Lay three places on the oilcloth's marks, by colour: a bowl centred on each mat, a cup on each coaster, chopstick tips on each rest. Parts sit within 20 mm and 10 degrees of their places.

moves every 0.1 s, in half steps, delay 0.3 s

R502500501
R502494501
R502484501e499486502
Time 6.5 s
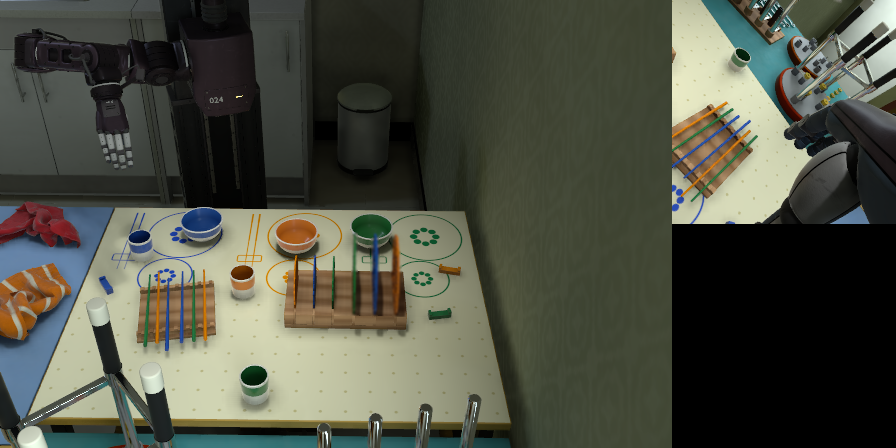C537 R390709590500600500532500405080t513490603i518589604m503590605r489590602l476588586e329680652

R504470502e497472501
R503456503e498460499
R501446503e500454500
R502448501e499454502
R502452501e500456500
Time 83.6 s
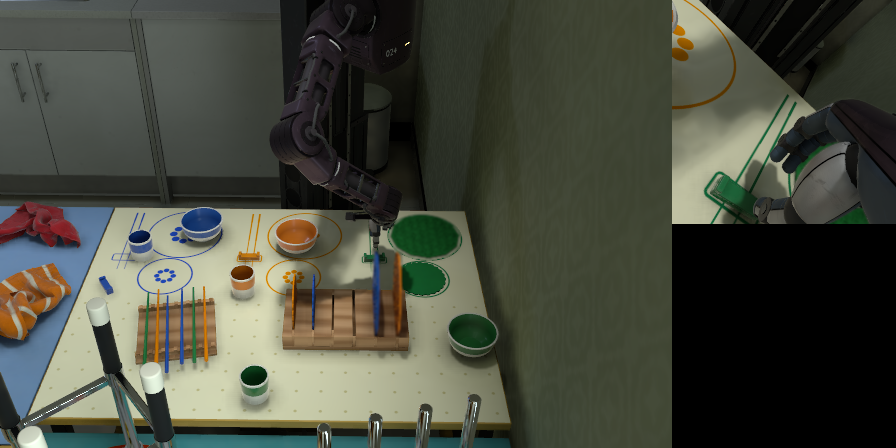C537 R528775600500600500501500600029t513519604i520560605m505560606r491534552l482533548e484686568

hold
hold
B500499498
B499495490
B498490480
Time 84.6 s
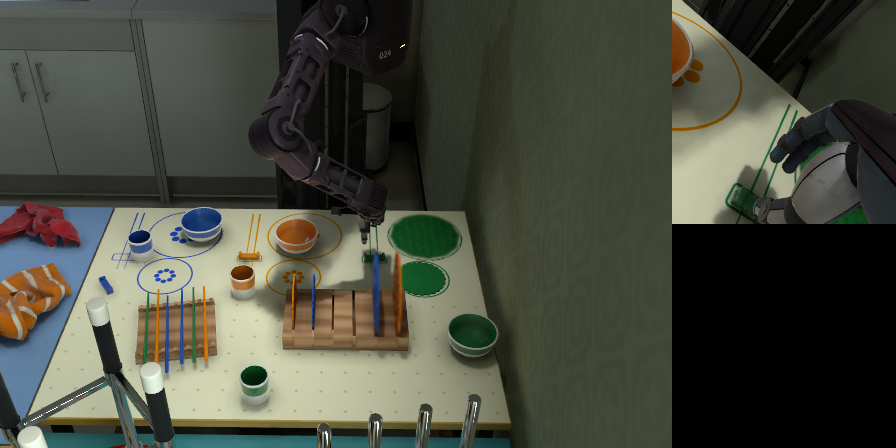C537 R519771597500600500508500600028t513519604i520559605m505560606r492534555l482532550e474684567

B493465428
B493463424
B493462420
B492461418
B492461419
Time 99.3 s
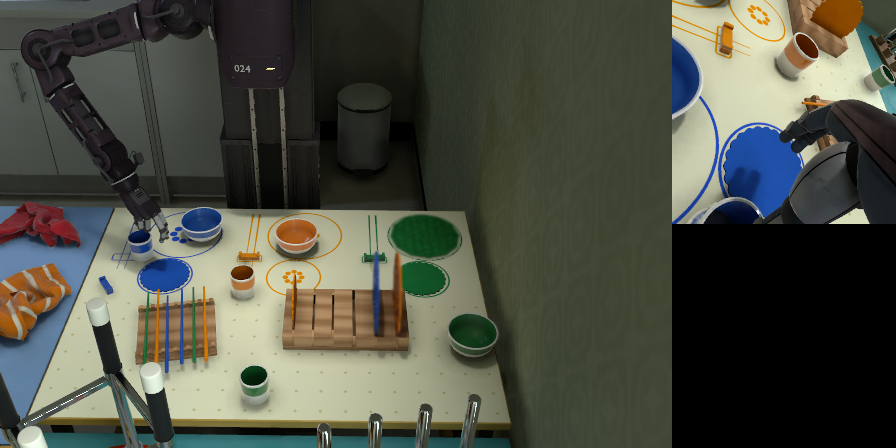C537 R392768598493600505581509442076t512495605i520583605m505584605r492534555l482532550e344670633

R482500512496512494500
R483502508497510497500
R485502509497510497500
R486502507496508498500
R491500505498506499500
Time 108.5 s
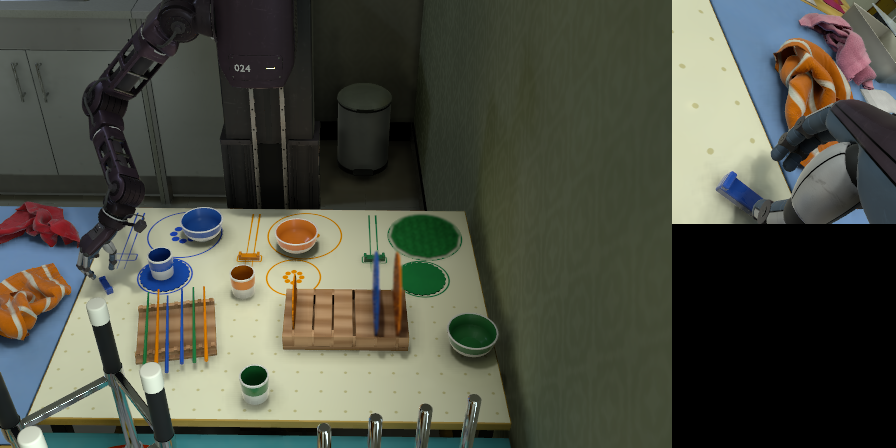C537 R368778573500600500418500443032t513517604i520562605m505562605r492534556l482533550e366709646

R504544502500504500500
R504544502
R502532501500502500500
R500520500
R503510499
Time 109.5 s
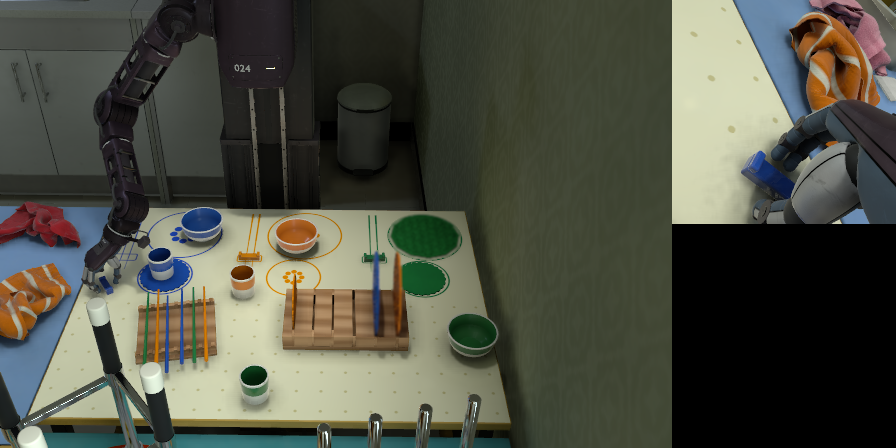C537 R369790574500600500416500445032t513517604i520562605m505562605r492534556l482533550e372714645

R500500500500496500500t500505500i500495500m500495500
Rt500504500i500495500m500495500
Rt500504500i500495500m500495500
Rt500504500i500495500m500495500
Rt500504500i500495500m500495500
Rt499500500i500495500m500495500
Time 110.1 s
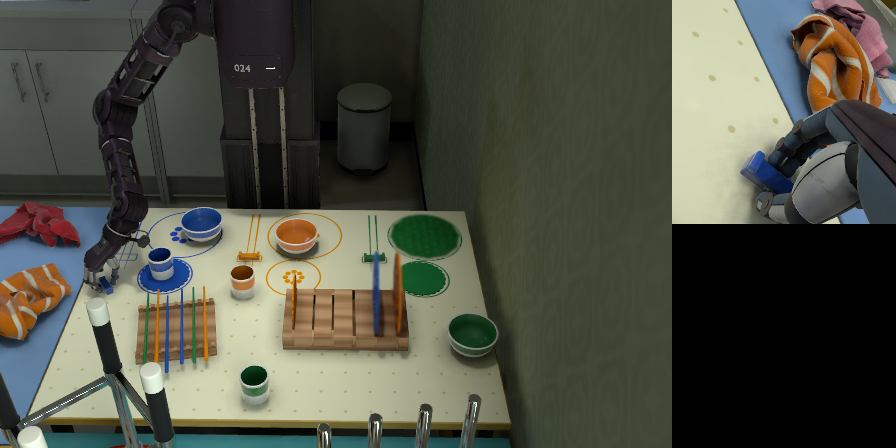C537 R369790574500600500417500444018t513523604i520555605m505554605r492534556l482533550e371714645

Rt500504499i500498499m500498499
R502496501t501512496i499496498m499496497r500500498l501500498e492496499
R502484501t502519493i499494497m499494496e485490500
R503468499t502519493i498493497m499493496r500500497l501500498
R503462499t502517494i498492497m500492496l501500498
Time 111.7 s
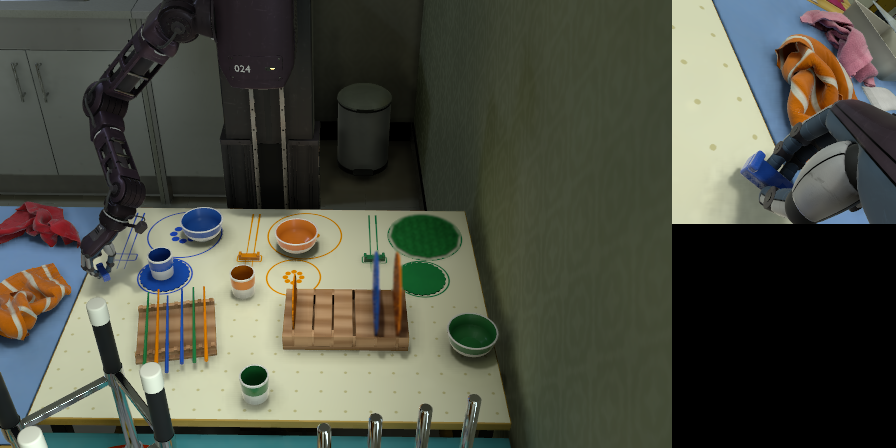C537 R369780574500600500417500444011t513527604i520551605m505551605r492534549l482533544e366709646

R514494567500434500500
R513502569500432500500t501516495r499501499l500501499
R512510567501434498500
R511520559501440498500
R508532545500454500500
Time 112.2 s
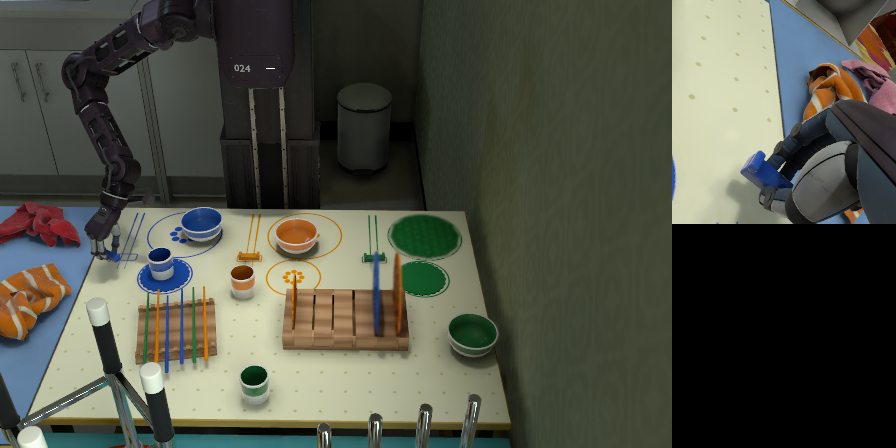C537 R371777587499600500453499412011t513527604i520551605m505551605r492535548l482534544e354693655

R508542532500468500500
R506544516500482500500
R503540503
R503526499
R501514498502500501500
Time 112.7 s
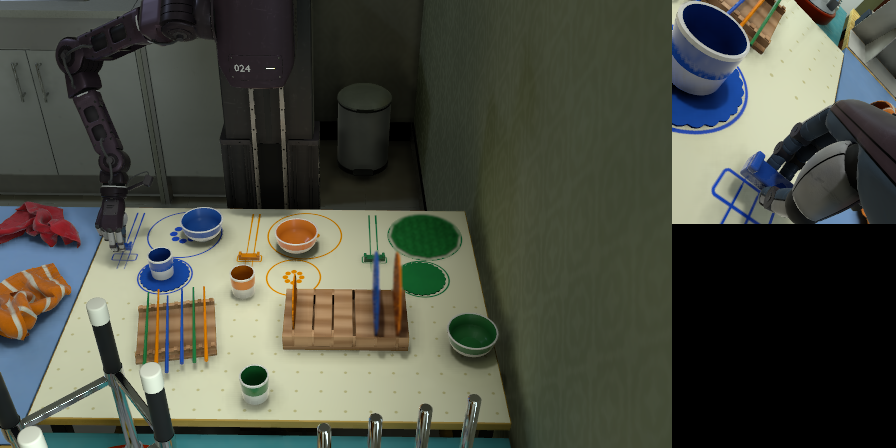C537 R373783601500600500499500400011t513527604i520551605m505551605r491535547l482535543e352687661

hold
R501500498500500500500
hold
hold
Rt501512496i499494498m499494497r500501500
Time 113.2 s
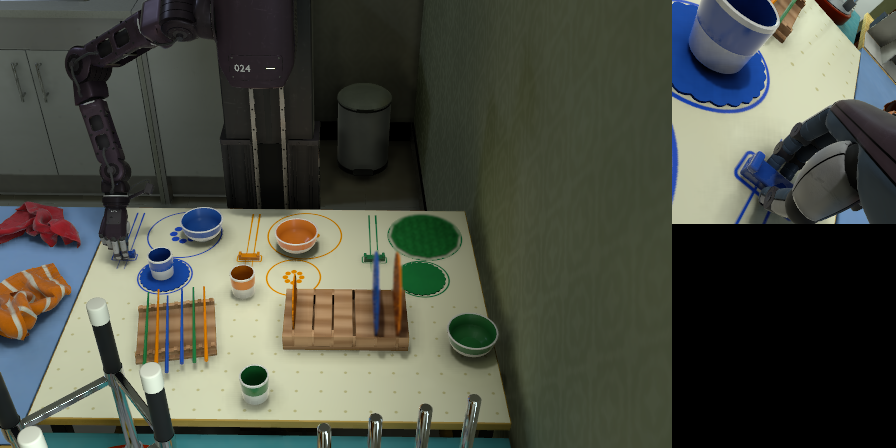C537 R373790602500600500502500400011t513527604i520551605m505551605r491535547l482535543e355692661

R501498498t500504499i500498499m500498499r500501500
R501496498t500499500i500501500m500501500r500499500
R503494499t500497500i500503500m500503500r500499500
R503482497502502501500t500495500i500505500m500505500
R507466490504504500500t500493500i500507500m500508500r500500503l500499503
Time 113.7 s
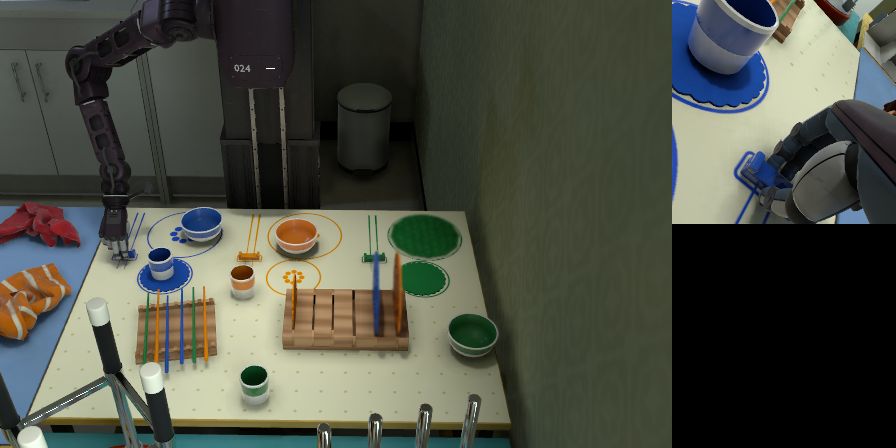C537 R373790602500600500502500400012t513526604i520551605m505551605r491536547l482535543e355692662

R515450472512514499500t500495500m500506500r500499503
R524440451519526497500t500498500r500499506l501499505
R534444428529540498500r500500504l500500503
R545452408537550495500r500500502l500500502
R556464398538556488500r500500502l500500501
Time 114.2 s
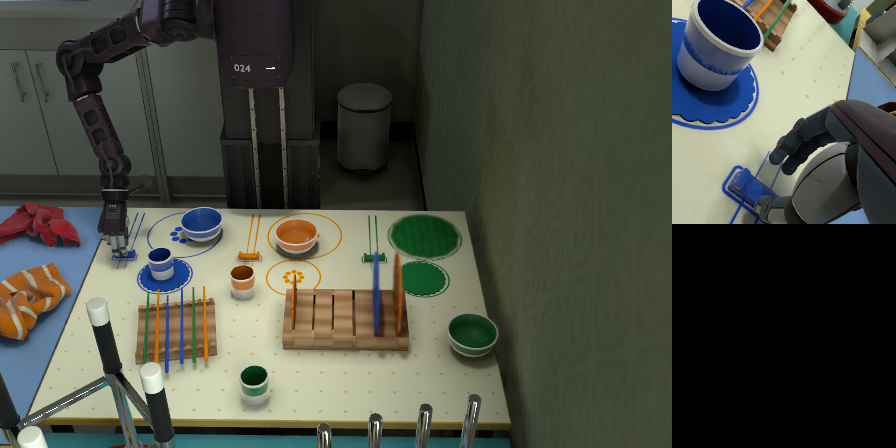C537 R375783600500600503497503400027t512519604i520558605m505559605r491535549l481534545e351686657

R562476390532560486500l500500501
R563486386523562488500r500500502e567584407
R566492385512562492500e567558392
R566494385500562500500l501500501e565530382
R565498387494562508500e563502372
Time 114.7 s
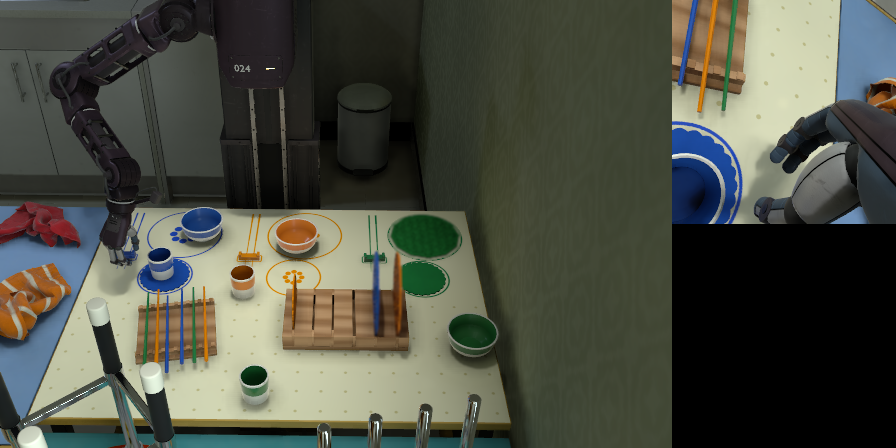C537 R386772577515595529456533416028t512519604i520559605m505560605r491534554l481534548e355696636

R562506394489560515500e565476363
R556514402487556520500l500499500e578464364
R547522414487548525500e595468383
R540526428489542526500l500499501e610484409
R530520452493530521500e596494442
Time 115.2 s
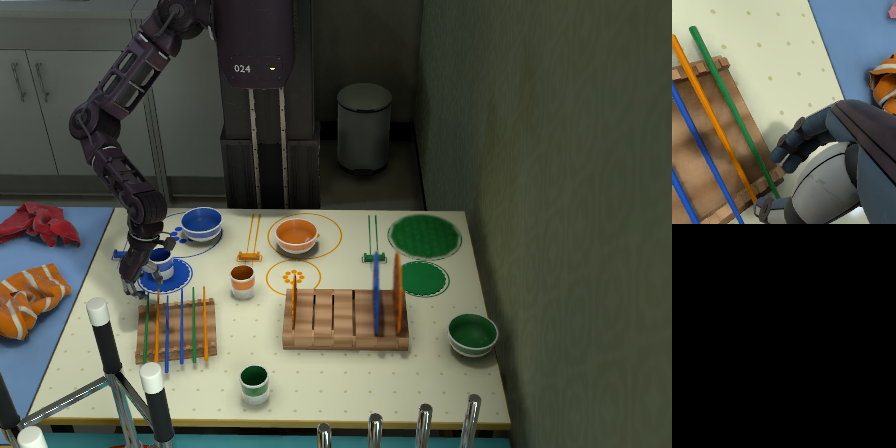C537 R404772547528594517418533453028t512519604i520559605m505560605r491534555l482534550e373702604

R520514469495520515500e573496464
R508506486497510507500e539498482
hold
hold
hold
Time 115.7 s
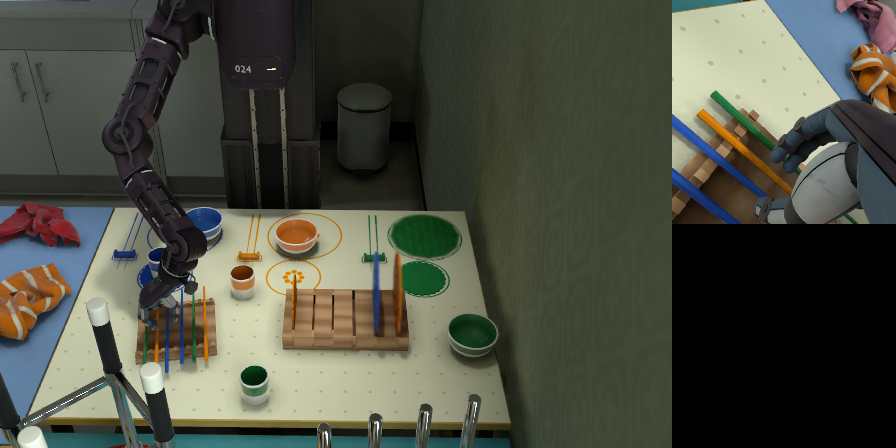C537 R413778530513599503403513482028t512519604i520559605m505560605r491534555l482532550e397698582

hold
hold
hold
R500498504
hold
hold
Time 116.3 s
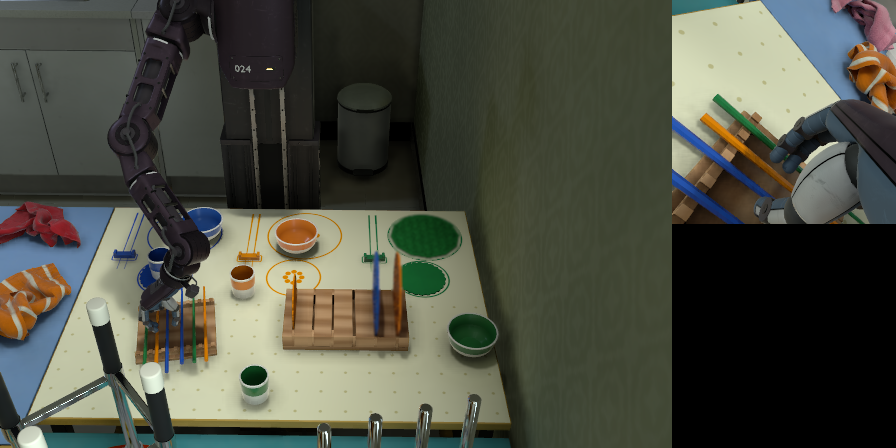C537 R413778529512599502402512483028t512519604i520559605m505560605r491534555l482532550e398698582

hold
R504512502t500505500i500496500m500495500
R503524499502502501500e526506496
R503532499t500505500i500496500m500495500e533506495
R503532499499504502500t500504500i500496500m500496500e534508497
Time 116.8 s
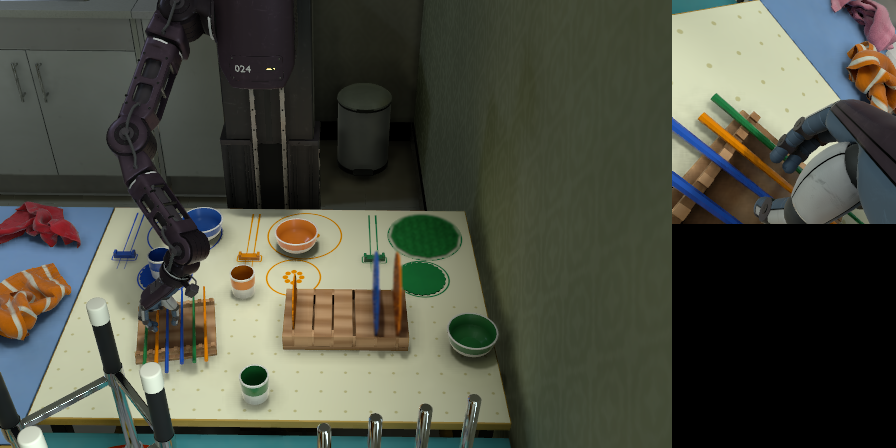C537 R413778529512599502402512483027t512519604i520559605m505560605r491534555l482532550e398698582

R502526501t500502500i500499500m500499500l500500499e528510501
R501516503t501508498i500496499m500496499r500500499l500501498e518508504
R500510504t501514495i499494498m500495498r500500497l501500498
R499508502t502516494i499492498m500495498l501501498
Rt501511496r500500498l501500498
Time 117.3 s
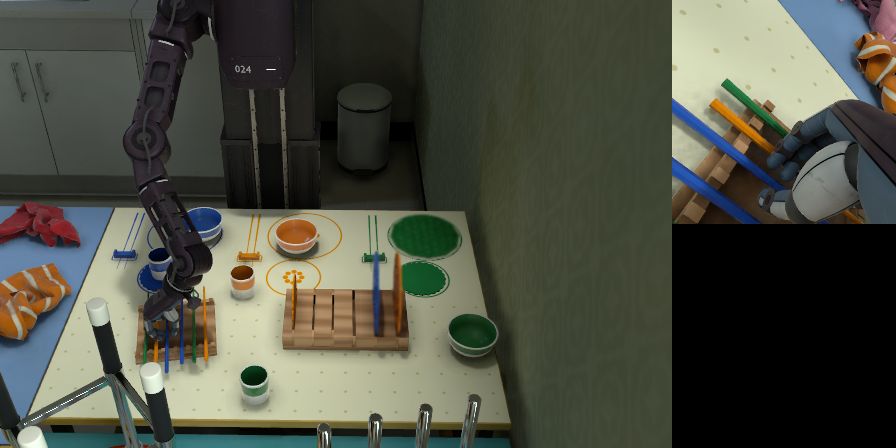C537 R413785529511599502402511485013t513526604i520553605m505551604r491534555l482533550e405700581

Rt500502500i500499500m500500501r500500498l500500498
Rt500497502i501503501m500503502r500500498l500500498
R501508503r500500498
R503510503501498498500i500502501r500501498l500501499
R503512503501496498500t500499500m500502501l500501499
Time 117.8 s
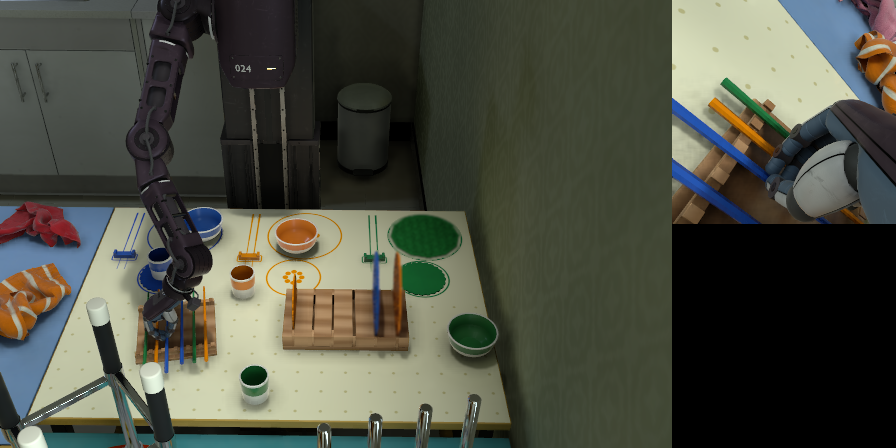C537 R413786529511599502402511485000t513536601i519547603m505546602r492534552l482533547e407700581

Rt500501500i500499500m500501501l500501499
R503510503501498498500t500501500m500501502r500501499
hold
hold
Rt500501500r500500501
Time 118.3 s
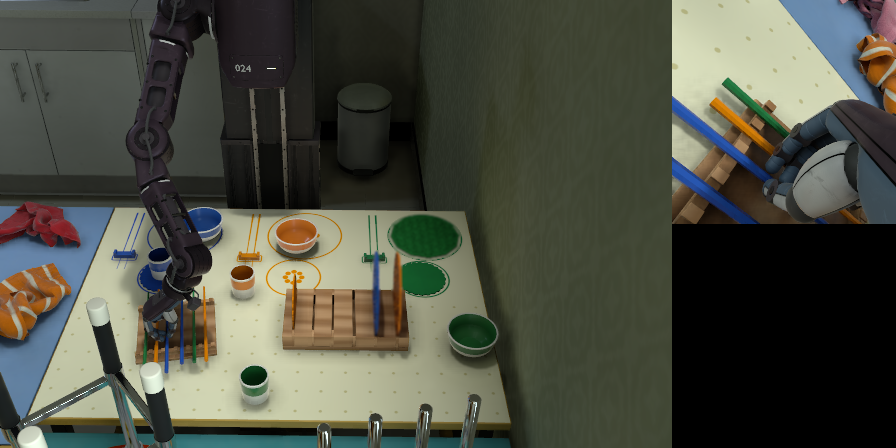C537 R412786529511599502402511484002t513533603i519549604m505546602r492535549l482534545e407700581

Rl500499501
R503508503t500501500
R503492503
R504476502
R502462501e465474491
R504458502r500499501e469468486
R503466503t499500501i500498501m500497501r500498506l501499505e477472488
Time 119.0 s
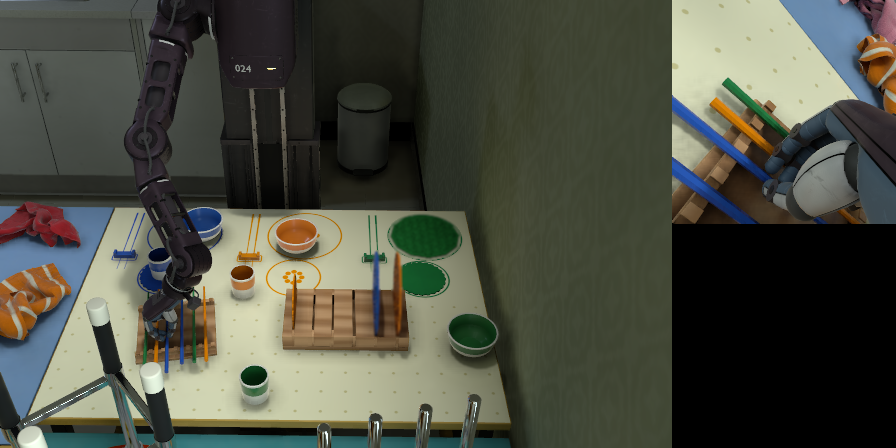C537 R413785529511599502402511483002t513533603i520548604m505547604r492535550l482534545e405700581

R501478503t499501501e486480492
R502488501i500497501m500496501
Rt500503501i500495500m500496500
Rt500502499i500498499m500499499
Rt501505499i499497499m500497499r500500498l500500498
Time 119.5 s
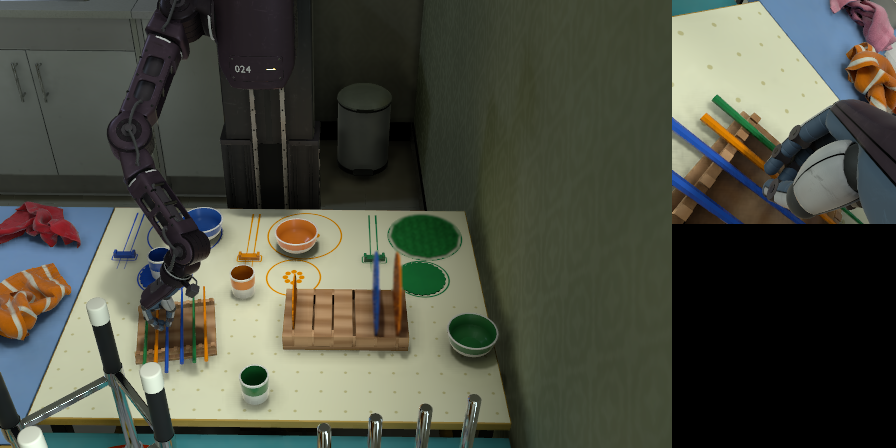C537 R413777529512599502402512483000t513533604i520547605m505545605r492533555l482533549e398694579

Rt501505498i500497499m500497498
Rm500496499
R501510503t500502499i500499499m500499499r500500499
R501528503500502500500t500497500i500504500m500504500r500500501l500500501e522508499
R502538501t500492500i500508500m500509500e533514499
R502538501498502499500t500492500i500508500m500509500e535520500
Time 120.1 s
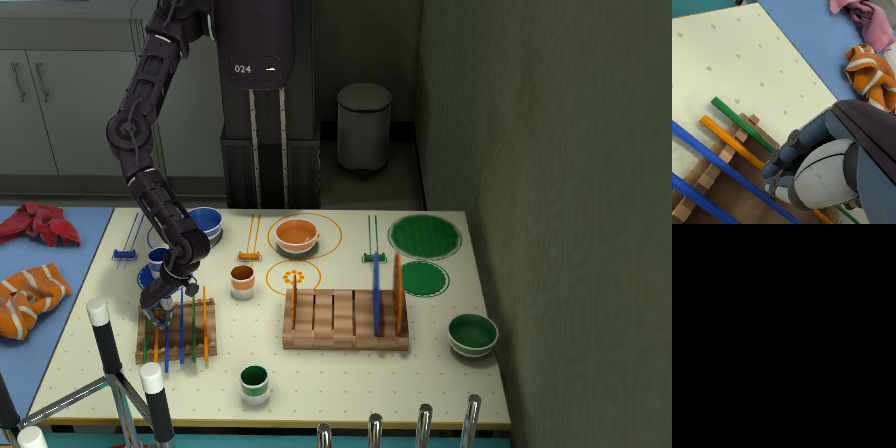C537 R413777529512599502402512483000t513536604i520543605m505542605r492533554l482533549e398693579

R501532503l500500501
R501522503499502502500
hold
R501508503
R501508503501500498500m500505503
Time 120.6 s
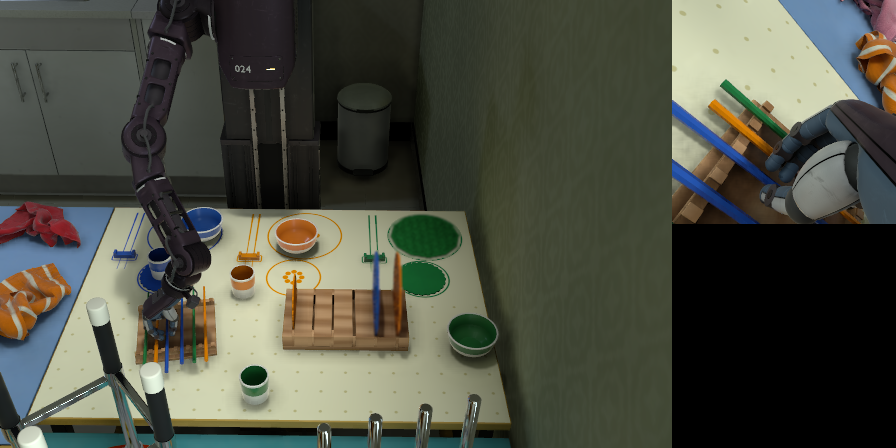C537 R413785529513599502402513485010t513528604i520551605m505550604r492533555l482533550e405697579

R501508503
Rt500501501i500500501m501504503
R501510503t500504501i500497501m500499502
R501512503501498498500i500496500
R503514503501496498500t500506500i500494500m500498502
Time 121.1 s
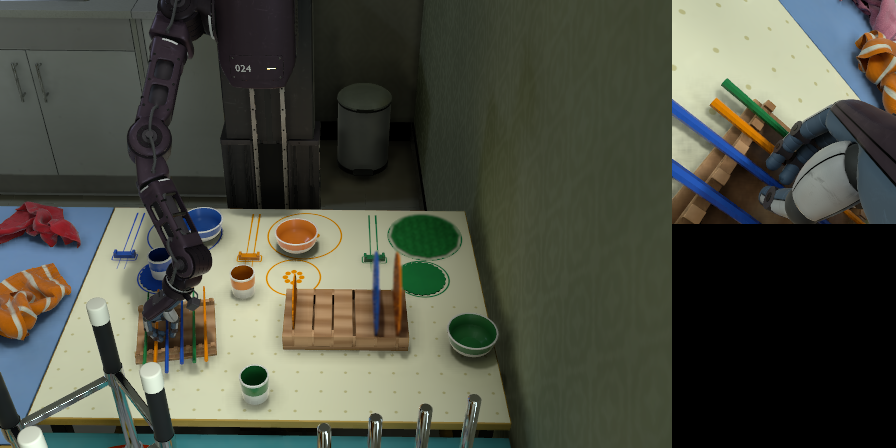C537 R413786529511599502402512485010t513527604i520552605m505548604r492533555l482533550e407697579

R503512503501496498500i500494500m500498502
Rt500502499i500494500m501503501
Rt500507498i499499499m500502500
Rt500509497i499500498m500502500r500501498l500501498
Rr500500498l501500498
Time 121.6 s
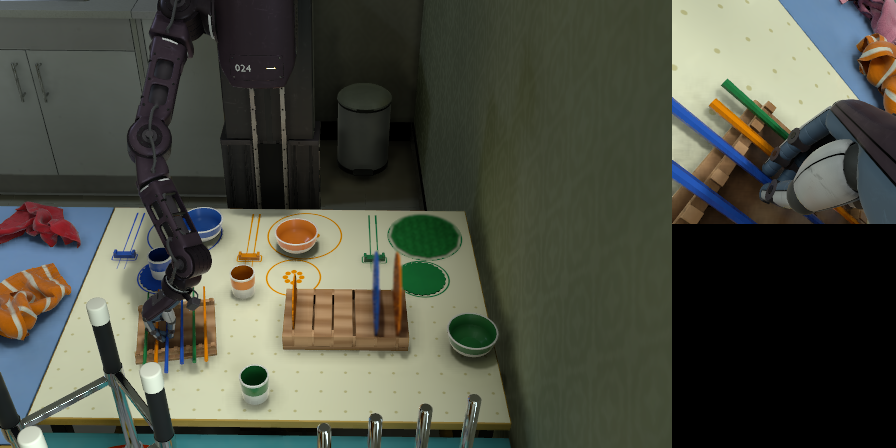C537 R412786529511599502402511484002t513530606i520545606m505543605r492533555l482533550e407698579

Ri500499498r500500498l501500498
Rr500500498l500500498
R503498503
R503482503
R502466501t500505499m500499500r500501499l500501499
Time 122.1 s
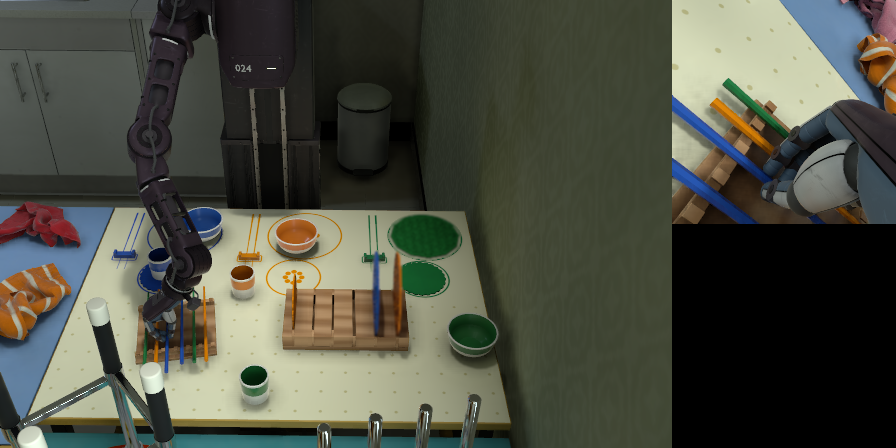C537 R412786529511599502402511484001t513531605i520546605m505544603r492534553l482533548e407698579

R502458501
R501462503t500502500
R501474503e482478492
R502486501e492484492
R502494501i499498500
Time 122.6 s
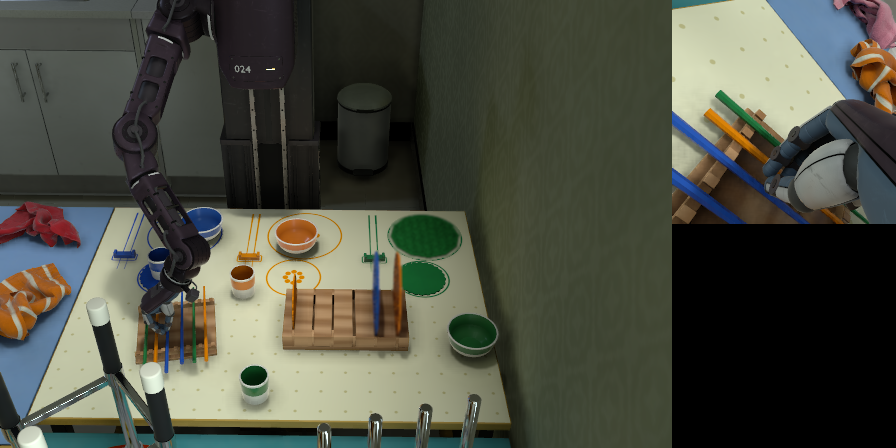C537 R413779529512599502402512483000t513536604i520545605m505545604r492535551l482534546e401694578

hold
Rm500499500
hold
R502512501t500501500i500500499m501500500l501500501
R504528502500502500500t500496500i500503500m500503500r500500502l500500501
R504538502500504500500t500491500i500506500m500506500r500500503l500500501
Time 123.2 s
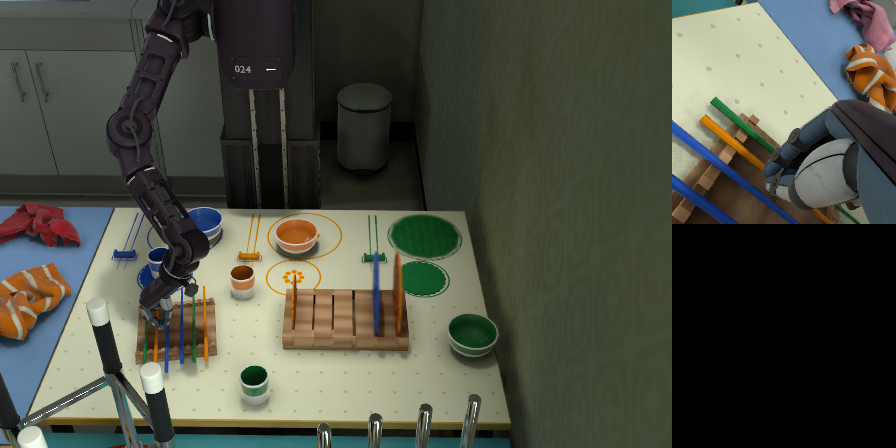C537 R413777529512599502402512483000t512537604i519545605m505545605r492535551l482534546e398691577

R502538501t500491500i500506500m500506500l500500501
R502530501497502501500l500500501
R501520503r500500502l500500501
R501510503500502500500m500502501l500500501
Rm500504502l500500501
